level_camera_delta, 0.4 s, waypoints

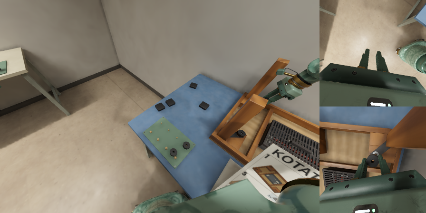R 592 425 407, -24 96 12, 46 0 89, 32. L -482 188 243, -10 98 19, 87 18 -46, 21. Base. Head -15 50. Camera 546, 0 77 64, 100 0 0

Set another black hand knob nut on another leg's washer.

R500526502501499501468 L500500500 B500500500
